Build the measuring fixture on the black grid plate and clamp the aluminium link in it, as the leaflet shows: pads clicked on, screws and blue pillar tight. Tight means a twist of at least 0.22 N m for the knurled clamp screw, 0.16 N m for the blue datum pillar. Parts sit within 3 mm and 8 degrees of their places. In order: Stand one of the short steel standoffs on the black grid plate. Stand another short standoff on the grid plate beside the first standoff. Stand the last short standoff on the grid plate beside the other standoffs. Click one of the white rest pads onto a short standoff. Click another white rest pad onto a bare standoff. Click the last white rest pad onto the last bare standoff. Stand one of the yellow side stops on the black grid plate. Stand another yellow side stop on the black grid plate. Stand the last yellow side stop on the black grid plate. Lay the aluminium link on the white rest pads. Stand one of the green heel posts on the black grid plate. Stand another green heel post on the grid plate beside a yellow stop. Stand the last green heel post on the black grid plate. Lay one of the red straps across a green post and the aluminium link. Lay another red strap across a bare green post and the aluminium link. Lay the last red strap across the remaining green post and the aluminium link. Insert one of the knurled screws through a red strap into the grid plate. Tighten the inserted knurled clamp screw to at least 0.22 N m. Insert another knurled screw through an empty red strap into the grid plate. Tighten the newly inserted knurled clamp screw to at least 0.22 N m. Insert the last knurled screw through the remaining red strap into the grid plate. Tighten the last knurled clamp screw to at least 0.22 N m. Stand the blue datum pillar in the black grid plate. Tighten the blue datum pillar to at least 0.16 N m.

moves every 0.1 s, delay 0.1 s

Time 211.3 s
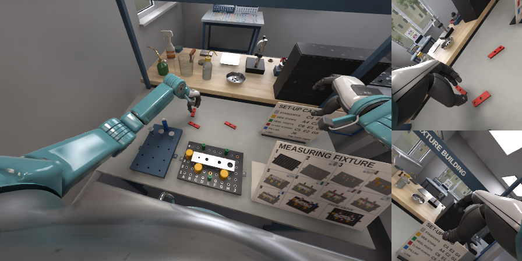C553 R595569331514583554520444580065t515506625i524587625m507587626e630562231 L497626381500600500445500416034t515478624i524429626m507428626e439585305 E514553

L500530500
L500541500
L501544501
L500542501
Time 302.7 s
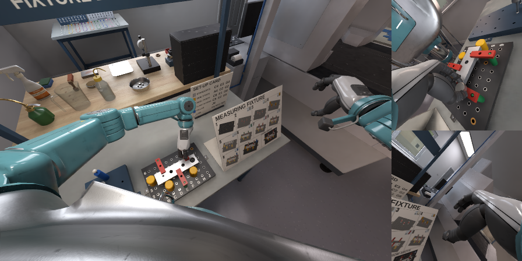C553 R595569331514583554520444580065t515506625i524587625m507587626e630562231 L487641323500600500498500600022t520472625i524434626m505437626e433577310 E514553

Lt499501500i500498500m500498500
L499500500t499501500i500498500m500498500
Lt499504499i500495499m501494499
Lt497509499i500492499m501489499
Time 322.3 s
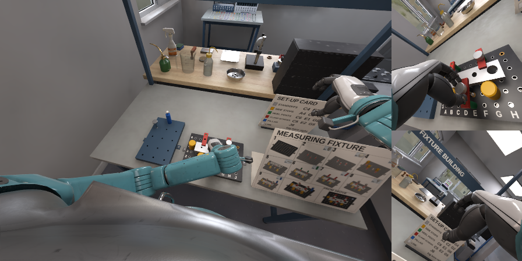C553 R595569331514583554520444580065t515506625i524587625m507587626e630562231 L521639318500600500525500403033t515477624i524430625m506429625e458605277 E514553

L500500500500501500500
L500500500500502500500t500495500m500505500
Lt500501500i500503501m500505500
L500500500500502500500t500501500i500503501m501500500
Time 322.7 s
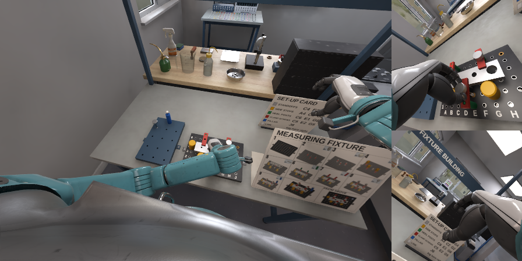C553 R595569331514583554520444580065t515506625i524587625m507587626e630562231 L521639318500600500523500403026t515474625i524432625m506434626e457605277 E514553

L500500500500504500500i500505500m500499500
L500500500500517500500t500497499i500502499m500502499
L500501500500537500500t501491498i499504498m500506498e463496518
L500501500499551500500t501487497i499506498m500507498
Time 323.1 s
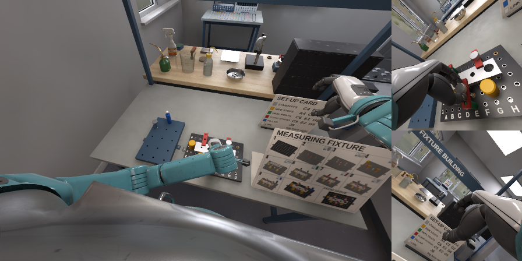C553 R595569331514583555520444580065t515506625i524587625m507587626e630562231 L521639318500600501496501400024t516474624i524435625m506435625e449605280 E514553

L499500499499555500500t500490498i499505499
L500500499499555500500t499489497e455478530
L500500499499556499500t499488497i499507498m500507497
L500500499499556499500t500487496
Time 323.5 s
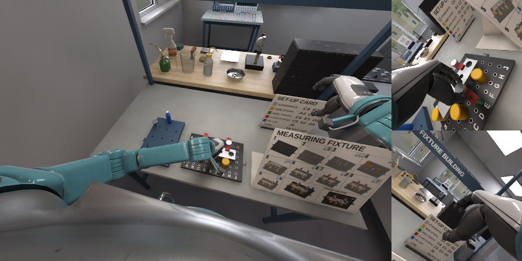C553 R595569331514583555520444580065t515506625i524587625m507587626e630562231 L522640318499600500425500434022t516472624i524435625m506435625e431596293 E514553

L499501499499556500500t500485496i499508498m500508497
L499501499499554500500
L499500500499550500500m499509497
L499500500499548500500
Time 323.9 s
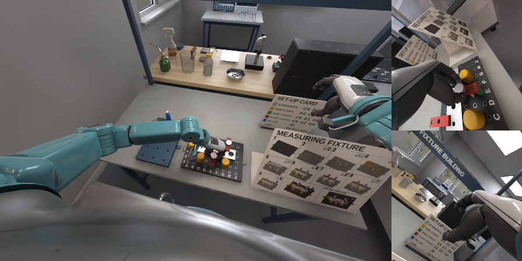C553 R595569331514583554520444580065t515506625i524587625m507587626e630562231 L521640318499600501400499497022t515472624i524435625m507435625e427585303 E514553

L499500500499549500500
L500500500499551500500
L500500500499553500500
L500500500499555500500
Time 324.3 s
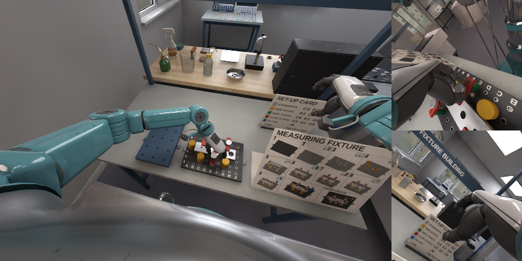C553 R595569331514583554520444580065t515506625i524587625m507587626e630562231 L521640318500600500423500564022t515472624i524435625m506435625e438578311 E514553

L500500500500556500500e559484502
L500500500500555500500
L500500500501555500500
L500500499501556500500
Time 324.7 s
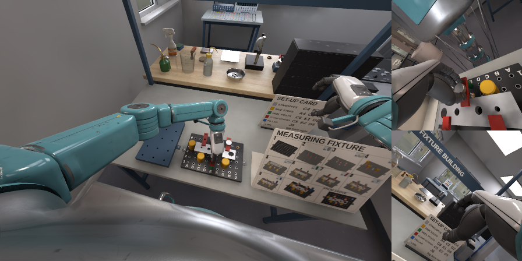C553 R595569331514583554520444580065t515506625i524587625m507587626e630562231 L521640318500600499492501600022t515472624i524436625m506436625e462572311 E514553

L500500499501556500500
L500500500501555501500
L500500500501556501500
L500500500501551501500e513493494
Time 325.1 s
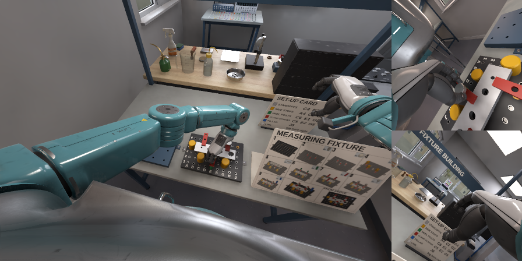C553 R595569331514583554520444580065t515506625i524587625m507587626e630562231 L521640318500600499567500575022t515473624i524436625m506436625e482568304 E514553

L500500500501531500500
hold
L500500499500502500500
hold
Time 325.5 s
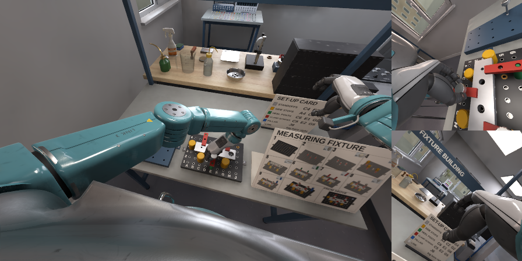C553 R595569331514583554520444580065t515506625i524587625m507587626e630562231 L521640318500600500589500545022t516473624i524436625m506436625e485566303 E514553

hold
L500500500500499500500t499489497i499504499m500505498
L500500500500494500500t500497500i500501500m500501500
L500500499500476500500t500501500i500499500m500499500
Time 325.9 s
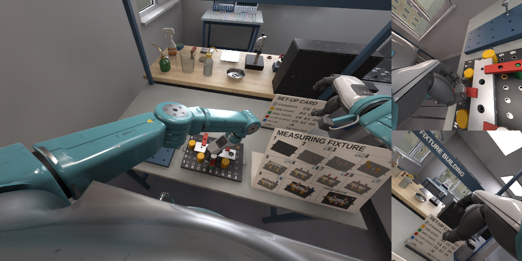C553 R595569331514583554520444580065t515506625i524587625m507587626e630562231 L521640318500600500588500548023t515473624i524436625m506436625e486566303 E514553

L500500499500456500500t500501500i500499500m500499500
L500500500500446500500t500501500i500498500m500498500
L499500501501445500500t501502500i500498500m500497500e465506518
L499500501500445500500t501503500i500496500m500496500
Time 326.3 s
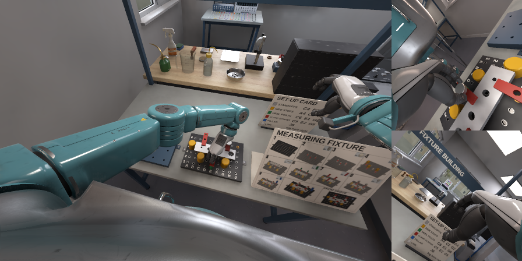C553 R595569331514583554520444580065t515506625i524587625m507587626e630562231 L522640318500600500536500593028t515476625i524433626m506433625e477569307 E514553

L499500501500444500500i500497500
L499501500500444499500t500501500m500497500e438515514
L499500500500444499500i500499500
L500500500500444499500i500499500
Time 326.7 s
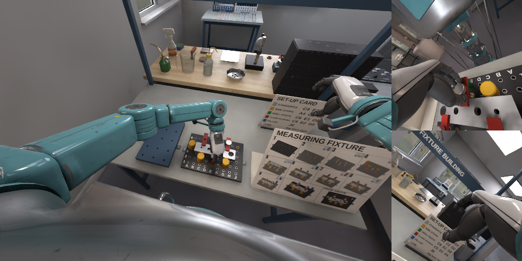C553 R595569331514583555520444580065t515506625i524587625m507587626e630562231 L521640318499600501457499590033t516478625i524430626m506430625e453574312 E514553

L500500500500444499500t499499500m501500500
L500500500500444499500
L500499499500445499500e456517485
L500499499500447499500
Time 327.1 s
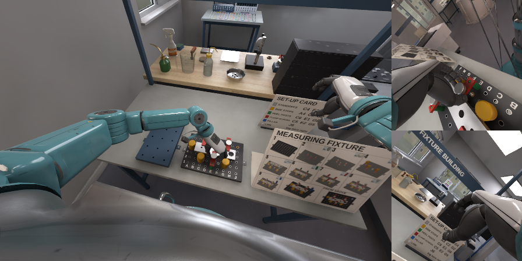C553 R595569331514583555520444580065t515506625i524587625m507587626e630562231 L521640318498600500408498540033t515477625i524429626m507429625e437578310 E514553

L500500499500450499500e478524477
L501500499501450499500
L501500499501447499500
L501499500501444499500
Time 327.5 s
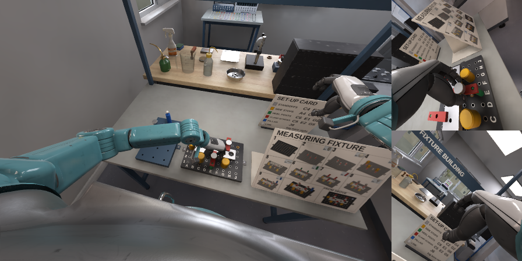C553 R595569331514583555520444580065t515506625i524587625m507587626e630562231 L521640318499600499409499458033t515477625i524429626m507430625e428591298 E514553

L500499501501444500500
L501499500502444501500
L501499500502444501500
L500499499501444501500e551515472
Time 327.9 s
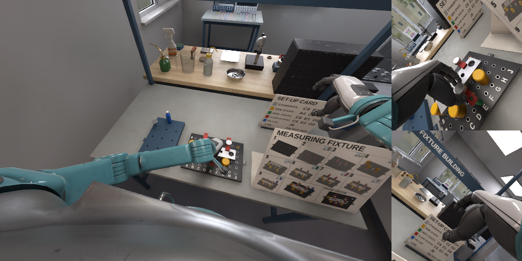C553 R595569331514583554520444580065t515506625i524587625m507587626e630562231 L522640318500600499459499409033t515477625i524429626m507430625e437601287 E514553

L500500499501444501500
L501500499501460501500
L501499498501482501500
hold
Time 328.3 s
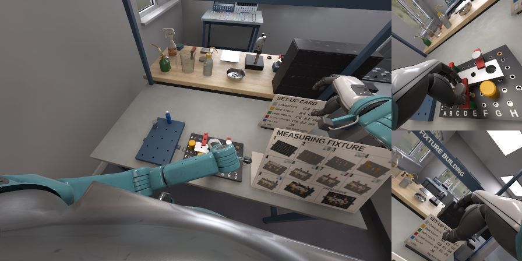C553 R595569331514583554520444580065t515506625i524587625m507587626e630562231 L521640318501600500525500403033t515477625i524429626m507430625e457605276 E514553

hold
Lt500498500i500502500m500501500
L500500500500502500500t500494500i500506500m500505500
Lm500505500
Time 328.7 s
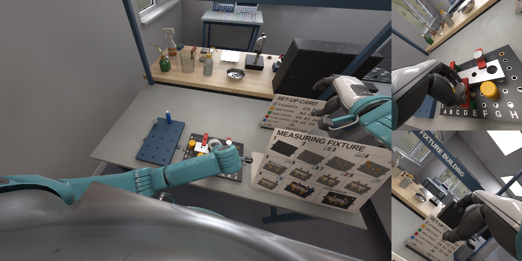C553 R595569331514583554520444580065t515506625i524587625m507587626e630562231 L521640318500600500525500403031t515476625i524431626m507430625e458605276 E514553

L500501500500502500500t500494500i500506500m500505500
L500501500500503500500t500498500i500502500m500501500
L500500500500507500500t501493498i499504499m500503499
L500501500500525500500t501486496i499507498m499505498e476498512
